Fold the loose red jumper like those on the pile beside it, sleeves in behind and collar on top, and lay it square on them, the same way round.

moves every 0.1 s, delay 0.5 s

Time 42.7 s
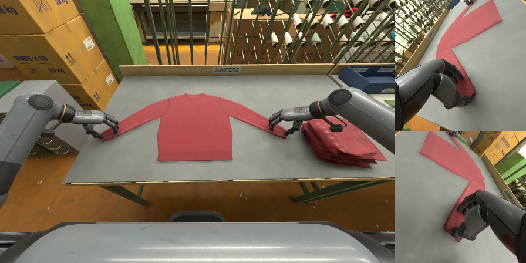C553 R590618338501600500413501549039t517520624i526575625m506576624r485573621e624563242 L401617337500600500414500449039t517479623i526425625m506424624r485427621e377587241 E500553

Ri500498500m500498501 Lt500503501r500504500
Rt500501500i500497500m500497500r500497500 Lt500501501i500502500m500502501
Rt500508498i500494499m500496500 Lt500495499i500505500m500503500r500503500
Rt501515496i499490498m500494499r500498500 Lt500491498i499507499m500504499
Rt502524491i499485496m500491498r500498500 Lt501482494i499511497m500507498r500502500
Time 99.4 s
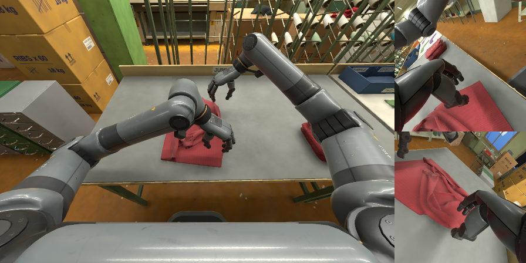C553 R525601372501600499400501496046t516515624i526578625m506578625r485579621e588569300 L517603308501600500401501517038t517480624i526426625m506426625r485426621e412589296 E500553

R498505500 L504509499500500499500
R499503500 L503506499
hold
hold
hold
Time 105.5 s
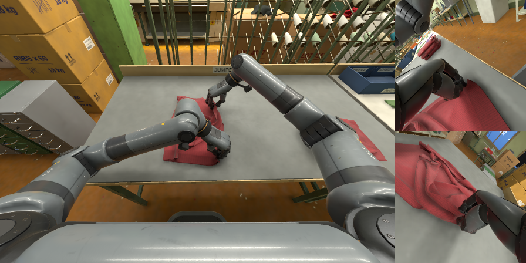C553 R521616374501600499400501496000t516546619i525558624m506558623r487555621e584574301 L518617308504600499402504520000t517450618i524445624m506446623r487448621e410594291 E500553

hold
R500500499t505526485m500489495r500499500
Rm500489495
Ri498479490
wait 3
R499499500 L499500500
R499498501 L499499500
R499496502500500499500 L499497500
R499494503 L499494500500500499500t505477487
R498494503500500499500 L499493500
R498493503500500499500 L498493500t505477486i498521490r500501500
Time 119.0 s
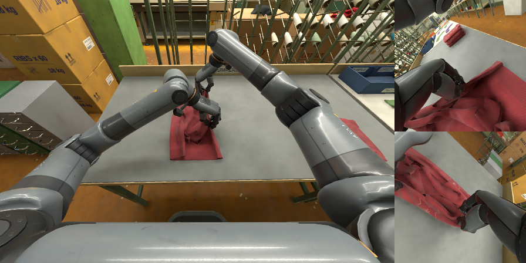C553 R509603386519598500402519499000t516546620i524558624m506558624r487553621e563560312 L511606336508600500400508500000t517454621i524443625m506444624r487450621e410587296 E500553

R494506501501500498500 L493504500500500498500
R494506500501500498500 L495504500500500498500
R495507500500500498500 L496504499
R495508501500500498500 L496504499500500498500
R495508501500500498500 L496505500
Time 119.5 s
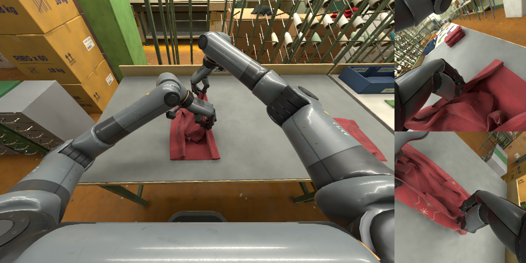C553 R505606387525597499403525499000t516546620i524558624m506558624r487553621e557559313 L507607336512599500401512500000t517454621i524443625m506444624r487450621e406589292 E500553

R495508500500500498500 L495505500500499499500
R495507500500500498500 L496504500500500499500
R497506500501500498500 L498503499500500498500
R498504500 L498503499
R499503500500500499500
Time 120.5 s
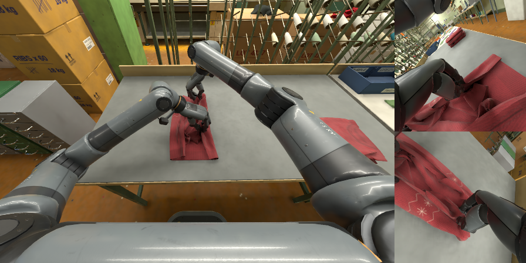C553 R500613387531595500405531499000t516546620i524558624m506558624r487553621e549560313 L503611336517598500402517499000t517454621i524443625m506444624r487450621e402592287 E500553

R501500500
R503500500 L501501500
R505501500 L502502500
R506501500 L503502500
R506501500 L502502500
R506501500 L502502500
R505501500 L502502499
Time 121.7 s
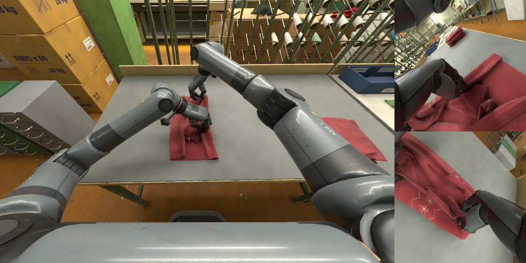C553 R504614387531595500405531499000t516546620i524558624m506558624r487553621e552561312 L504613336517598500402517499000t517454621i524443625m506444624r487450621e403592287 E500553

R495499500t501488503i500503500m500503500r499508500 L497500499t500512502i500497499m500495500r499492500
R495500500t500488503m500502500r499506500 L497499500t499511503i500499500m500497501
R494500500t500482504i501508501m500508501r499508500 L496499500t500518503i501493500m500492501r499491500
R494499500t500492502i500504501m500503501r500503500 L495499500t500508501i500496500m500497500r500496500
R495499500t500492500i501507500m500507500r499507500 L495499500t500508500i501493500m500493500r499492500
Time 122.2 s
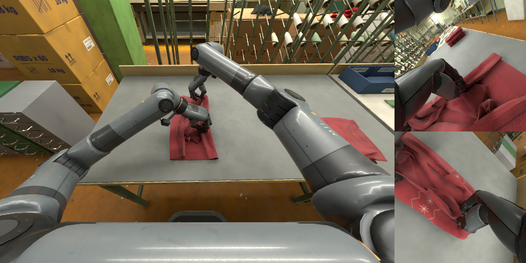C553 R503614387531595500405531499000t516545620i524558624m506558624r487554621e552561312 L504613336517598500402517499000t517455621i524443625m506444624r487448621e402592287 E500553

R495500499t500500499i500501500m500501500r500501500 L496500500t500500499i500499500m500499500r500498500
R496500499t500495500i501506500m500506500r499506500 L497500499t500505500i501494500m500494500r499494500
R497498500t500499500i500501500m500501500r500502500 L497499499t500502500i500498500m500498500r500498500
R497496500t500494500i501506500m500506500r499507500 L497496500t500506500i501494500m500494499r499494500
R497493499500500501500t500499500i500501500m500501500r500501500e502494501 L497492500t500502500i500498500m500498500r500498500
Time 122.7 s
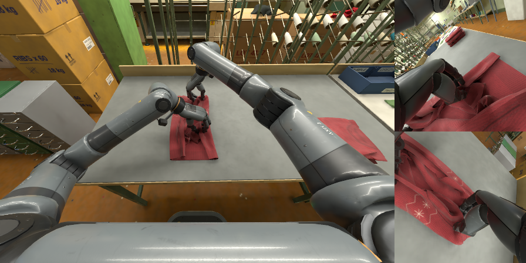C553 R500614387531595500405531499019t517528624i525564625m506564625r486564621e549561313 L502613336517598500402517499017t517470624i525437624m506437625r486438621e401592286 E500553

R499488499500501502500t500494500i501505500m500506500r500505500 L497488500t500505500i500495500m500495500r500495500
R500484500500501502500t500498500i500501500m500501500r500501500 L498484500500499501500t500502500i500498500m500498500r500498500
R500482500500501503500t500495500i500505500m500505500r500505500 L498482500500498502500t500504500i500497500m500497500r500496500
R500481499500502503500t500499500i500501500m500501500r500501500 L498481500i500498500m500498500
R500482499500502503500t500497500i500504500m500503500r500503500 L497481501500499501500i500498500m500498500
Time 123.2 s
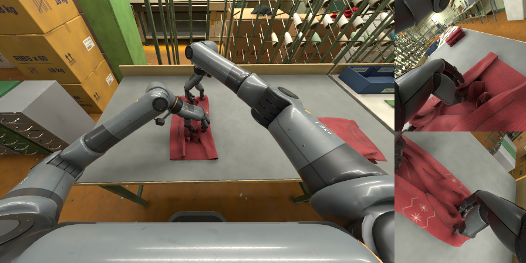C553 R498612387531595500405531499030t517524624i526570625m506570625r485571621e548559313 L500611336517598500402517499028t517475623i526431625m506431624r485431621e400591285 E500553

R500483499500502503500i500501500 L496483501500498502500t500502500i500498500m500498500r500499500
R502485498500502503500t500498500i500502500m500502500r500502500 L493485501500498502500r500499500
R504487497500502503500 L491487503500498501500
R508488497499503503500t500499500 L487488505500497502500t500501500
R512488496500504503500t500499500i500501500m500501500r500501499 L484488507500496502500t500501500i500499500m500499500r500499500
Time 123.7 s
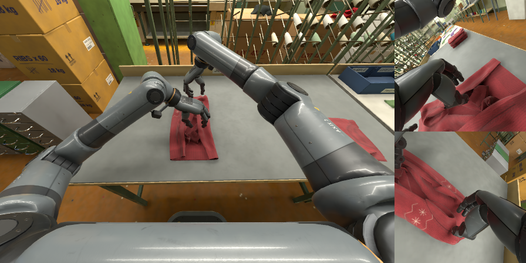C553 R498603387526597500403526502038t517520624i526574625m506574625r485574621e552557313 L498602336515599500401515497036t517479623i526427625m506427625r485427621e399587288 E500553

R515488495500505503500 L481487509500495502500
R517488494500505503500r500501500 L478488510499495502500t500501500
R518489493500505503500 L476489512499495502500
R519491493500505503500 L474490513500495502500r500499500
R520491493500506503500e526502493 L474491514500494502500
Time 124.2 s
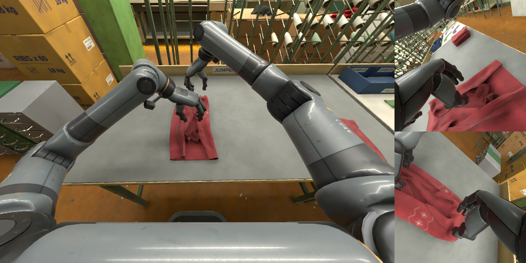C553 R501595385520598499402521507042t517518624i526576625m506576625r485576621e560557313 L492595339512599501401512491039t517481623i526426625m506426625r485426621e396583288 E500553

R520492493500506503500t500499500e526502491 L475492514499494502500t500501500i500499500m500499500
R519494493500506503500e523503491 L476494514499494502500
R518496494500506503500e522503490 L476495514500494502500
R518497493500506503500 L476497515500494502500
R519497493501507503500 L476498517499493502500t500501500r500499500
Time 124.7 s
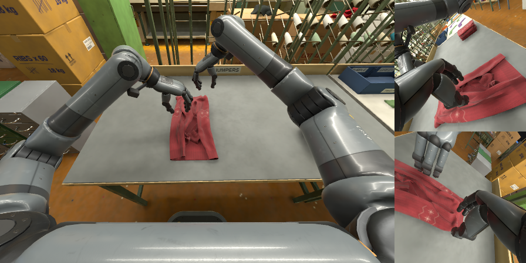C553 R511590381515599497403515517042t516517624i526576625m506577625r485577621e574559309 L479589346508600502402508481040t517481623i526425625m506425625r485424621e391578286 E500553

R520498492501508503500 L475498520499492502500
R521499492501508503500 L474498522500491502500
R521498492501509503500 L473499522500491502500
R520498492501509503500 L474499522499491502500i500499500m500499500
R518499492501507503500 L477499520499492502500
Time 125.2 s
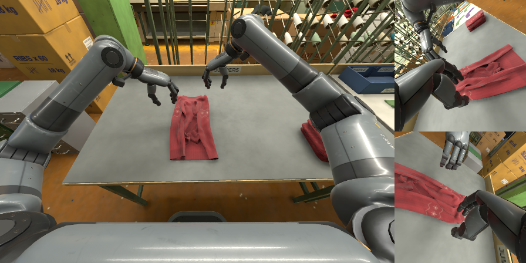C553 R521587378509600498405509529043t516517624i526576625m506577625r485577621e587561303 L466587355504600501405505469042t517482623i526424625m506424625r485424621e389575285 E500553

R516499494501506503500 L481499517500494501500
R512500496500505502500 L486499512500495501500
R507499497500503501500 L491499508
R504500498 L495500504
L499501501500499500500
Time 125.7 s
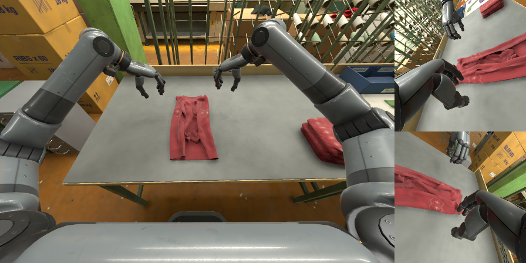C553 R531586373502600499410502544043t516517624i526576625m506577625r485577621e599564294 L452586367501600500411501454043t516483623i526424625m506423625r485423621e388572286 E500553

hold
hold
R498500501500502500500 L502500501501499500500
R495501503500503500500i500501500m500501500 L504501504500498500500t500501500r500499500
R492503506500504500500 L507503506500496500500
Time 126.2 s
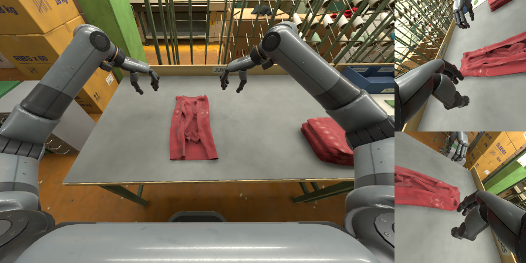C553 R535586372500600500413501549043t516517624i526576625m506577625r485577621e602564290 L447586371500600500414500449043t516483623i526423625m506423625r485423621e388571287 E500553

R490504509500506500500t500499500r500501500 L510504509500493500500i500499500m500499500
R487505511500509500500i500501500 L512505512500491500500t500501500
R484506513500510500500t500498500i500501500m500501500r500502500 L514506514500489501500t500501500m500499500r500499500
R482507514500511500500r500501500 L516507515500488501500i500499500m500499500
R481507515501511500500i500501500m500501500r500501500 L517507516501488500500t500502500i500499500m500499500r500498500
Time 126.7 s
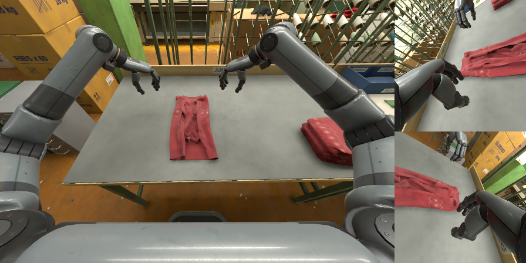C553 R533587373500600500415501552044t516517624i526577625m506577625r485577621e601564291 L449586373500600500416500446044t516483623i526423625m506423625r485423621e389571288 E500553

R481508516501512500500 L518508516501487500500
R480508516501512500500t500499500i500501500m500501500r500501500 L518509516500487500500i500499500m500499500
R481510515500512500500i500501500 L517509517500487500500i500499500
R482510515500512500500i500501500m500501500r500501500 L517510516501488500500i500499500m500499500
R483510514501511500500 L516510514501488500500i500499500
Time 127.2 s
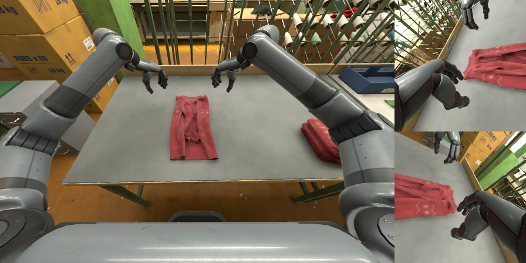C553 R525590380501600499426501568047t516515624i526578625m506578625r485578621e594566297 L457590380500600500428500430046t516484623i526422625m506422625r485422621e395572293 E500553

R485509512501510500500 L514510512500489500500
R488509510501509500500 L512509510500491500500
R491509508501507500500 L509509509501493501500
R493511506500506500500 L507510507501494501500
R494512505500505500500 L506511505500495500500
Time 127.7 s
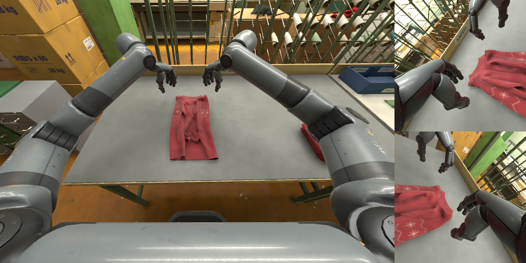C553 R514596389500600499443501582048t516514624i526579625m506579625r485579621e584568303 L467595389500600500447500415049t516486623i526421625m506420625r485421621e403574299 E500553

R495513504500505500500 L505512504500496500500
R496514504501505500500 L504513504500496500500
R496514503501504500500 L504513503500496500500
R497513502500503500500 L503512503501496500500
R498510502500502500500 L502509502
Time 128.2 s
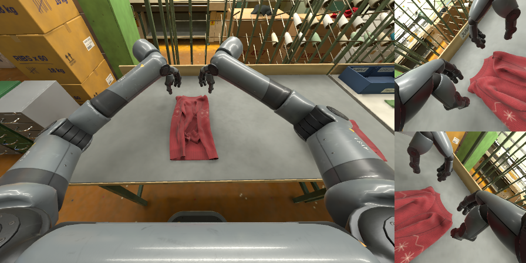C553 R509601394500600499455501589049t516514624i526579625m506580625r484580621e578570305 L472600393500600500460500409049t516486623i527421625m506420625r485421621e409576302 E500553

R498506501 L502506501500499500500
hold
R500500500
hold
hold
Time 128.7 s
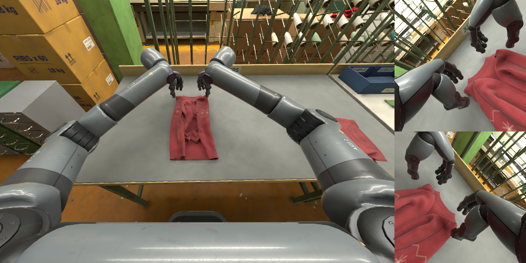C553 R508608395500600499461501592049t516514624i526579625m506580625r484580621e575573305 L474607395500600500466500406049t516486623i527421625m506420625r485421621e412579302 E500553

R500500500499500499500m500499500 L501501501499501500500i500501500m500501500
R501501499498500499500t501502500i500498500m500498500r500498500 L503501502498501501500t501498500i500502500m500503500r500502500
R501501498497500499500t501505500i500497500 L504501503497502501500t501495500m500501500
R501501497496499498500t500503500m500498500r500498500 L505501503496503501500t500498500i500502500m500502500r500502500
R500501498496499498500t500504500i500497500r500498500 L505502502496503501500t500496500i500503500m500502500r500502500
R500502498496499498500t500508499i500495499m500496499r500498500 L504503501496502502500t500491499i500506499m500504499r500502500
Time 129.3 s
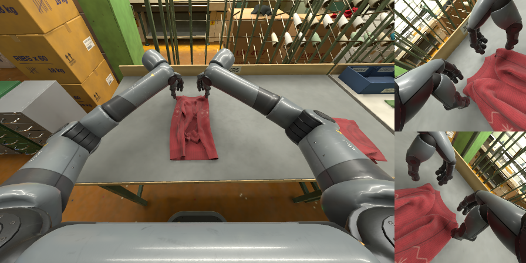C553 R507609395501600499461501592048t516514624i526579625m506580625r484580621e575573305 L475607396500600499466500406049t516486623i527421625m506420625r485421621e413579302 E500553

R500503499497499499500t500501500i500498500m500499500 L502503501497501502500t500499500i500501500m500501500
R500504499498500499500 L501504500498501501500t500495500i500503500m500502500
R500507499498500499500t500496500i500502500m500500501r500499500 L500506500498501500500t500504501i500498501m500500501
R499508499498499499500t500498500i500501500m500499500 L501508500i500499500r500501500
R500510500e499499501 L500509500499500501500i500499500
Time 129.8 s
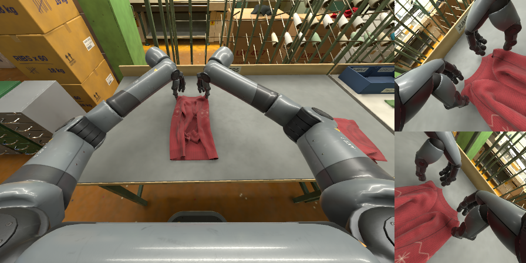C553 R508610394504600492460509591039t517520624i526575625m506576625r485577621e573571306 L477609397497600492462492408039t517480623i526425624m506424625r485423621e417576305 E500553

R500510500499500500500 L500509500499501501500
R500509500499500500500 L501508500499501501500
R500508499499499499500 L501508499499500500500
R500506499 L500505499499500500500
R499504500 L499503500m500500499
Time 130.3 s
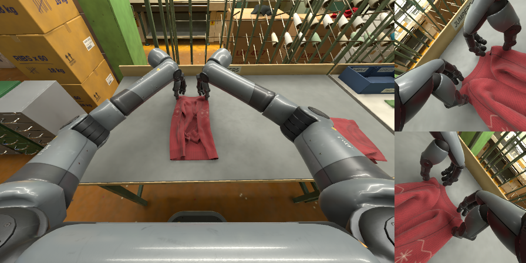C553 R508614394506599489459513591040t517519624i526575625m506575625r485576621e571571307 L477612397495599489461488409040t517481624i526425625m506425625r485425621e419576306 E500553

L500504500
R500502500499500500500
hold
hold
R500503500t500503500i500499500m500499500r500495500 L499503499t500499500i500500501m500501501r500501500
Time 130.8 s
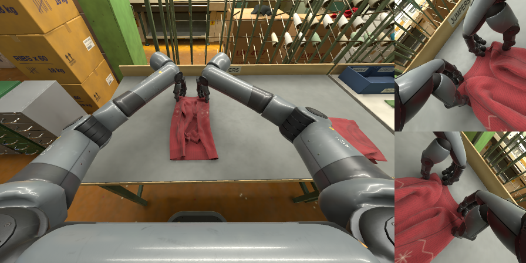C553 R508617394506599488459514590040t517519624i526575625m506575625r485576621e570572307 L477615397495599488460487409040t517481624i526426625m506425625r485425621e420577306 E500553

R500504500t501508499i500496500m500498500r501494500 L499502499t500497499i500502500m500502500r500503500
R500504499t501517497i499491499m500495499 Lt500494499m500501500r501506500
R500504499500500500500t502525493i499486497m500492498r500496500 Lt501484497i499508499m500504499
Rt502527491i499484496m500490497r500496500 L499502500500500500500t502474493i499513497m500507498
R501502499t502518494i499488497m500491498r500495500 L499502499t504467488i499519495m500510497r500503500
Rt501506499i500494499r500495500 Lt503474489i499516495m500510497r500504500
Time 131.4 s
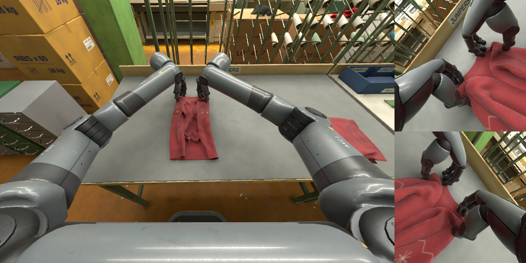C553 R508617394506599487459514590038t517520624i526574625m506574625r485573621e570572307 L477615397495599488460487409039t517481624i526426625m506425625r485425621e420577306 E500553

Rt500502500m500496500r500495500 Lt501487495i499510497m500507499r500505500
R501500500501500500500t500500501i500496500m500498501r500495500 L500500500501500500500t501493498i499509498m500505500r500506500
Rt500499502m500498501r500496500 L500500500t501495499i499509498r500505500
R500501499t500498502i500497500r500496500 Lt501496499r500505500
R500501499t500501500i500496499m500497499r500497500 L500500499t500497500i499508498m500503500r500504500
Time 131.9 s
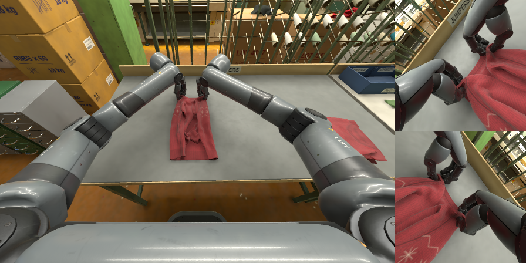C553 R508618393506599488459514590000t518545618i525560622m506563622r486566621e571572307 L477616396495599488460487409000t519454617i525440622m506434622r486432621e420578305 E500553

R501501499i500496499m500496499r500497500 Lt500497500
R501501499501500501500t500505499i500495499 Lt501494498i499510497m500504499r500502500
Rt501511496i499492497m500495499 L500500499501500500500t501490496i499513496m500505499r500502500
Rt502516493i499489496m500494498r500499500 Lt502486494i499515495m500506498
Rt503521489i499485494m500492497r500498500 Lt503481490i499518492m500508497
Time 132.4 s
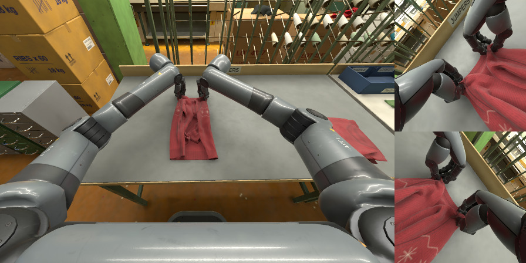C553 R508618393506599489459513590001t518543620i525558623m506561624r486559621e571573307 L477616396495599489460488409000t518453618i525440623m506439623r486440621e419578305 E500553

Rt503524487i499483493m500491496 L499501500500500499500t503479488i498520491m500509496r500502500
Rt504525486i499482492m500491496 Lt503477487i498521491m500509496
R500501499501500500500t504526486i498481492m500491496r500499500 L500500500501500500500
Rm500490496r500499500 Li498522491m500509496
Rt504526485r500498500 Lt504477487m500510496r500501500
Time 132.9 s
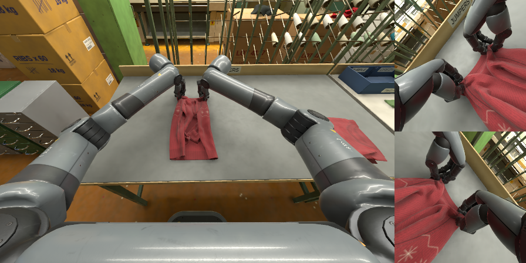C553 R508618393505599490459512590000t518544620i524558623m506558623r487557621e572573306 L477616396495599490460489409000t518453619i525440624m506441623r487443621e419578305 E500553

R500501500t504527485i498480491m500489496
Li498523490r500501500
Lt504476487m500511496r500501500
Ri498479491m500489495r500499500
Lt504476486
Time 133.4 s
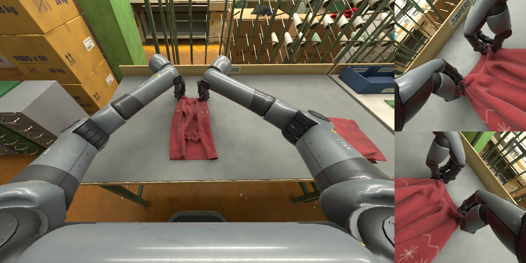C553 R508618393505599491459511590000t518545620i524557624m506557624r487554621e573574306 L477616396496599491460490409000t518452619i525440625m506441624r487445621e418579305 E500553

Lm500511495r500501500
Rt504528484i498479490m500489495r500499500 Lt504475486i498524490
hold
L500501500
Rm500488494 L500502500i498525489m500512495r500501500
R501501500 Lt504475485
hold
Lt505474485r500501500
Ri498478490
hold
L500501500m500513494
R500499500 L500500500
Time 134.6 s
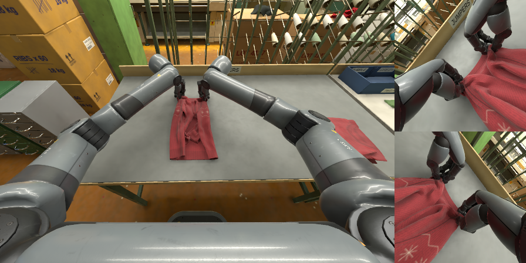C553 R508618393505599491459511590000t518545620i524557624m506557624r487552621e573574306 L477615396496600491460490409000t517452620i525440625m506442625r487448621e418579305 E500553

R500497500t504529484r500499500 L500497500
R501494499 L500494499
R501490498 L499491497
R501488497500499500500 L499489496500501500500
R500487497t505529483 L498488496
R500487497 L499487496
R501487497 L500487496
R501487496500499500500 L500486495500501500500
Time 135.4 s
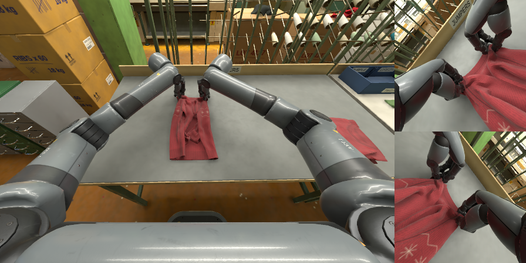C553 R508616392505599490459511590000t518545621i524557624m506557624r487551621e574573306 L477613395496599491460490409000t518452620i525440625m506442625r487448621e417578304 E500553

R501487495 L500486495
R501486494 L499487494
R501485493500499500500 L500486492500501500500
R501484492 L500485490
R502484490501499501500 L500484489501501499500
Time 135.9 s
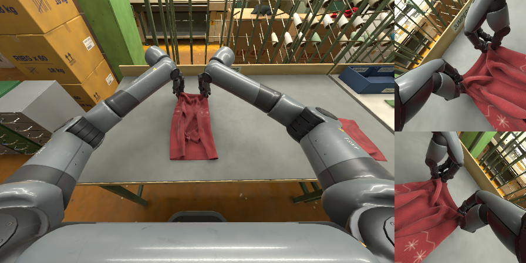C553 R509609390505599490457511590000t518545621i524557624m506557624r487551621e576571306 L476606393496600491459490409000t518452620i525440625m506442625r487448621e415576304 E500553

R502483489502499501500 L500484488501501499500e489496496
R501484488501499501500 L500484488501501499500
R501485488501499501500 L500484488502501499500
R501486488501499501500e511494496 L500486487
R502487488501499500500 L500487487501501500500
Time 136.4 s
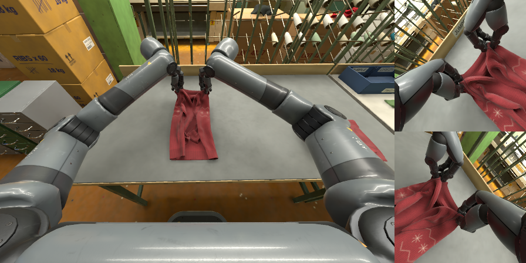C553 R509600386504600492456509589000t518545621i524557624m506557624r487551621e579569305 L476598388496600492457491410000t518452620i525440625m506442625r487448621e412575303 E500553

R501489487501499500500 L501489487
R501490487501500501500 L500490486501501499500
R502491486501500501500 L501490486
R501490485501499501500 L501491485501500499500
R501491484 L501491484501500499500
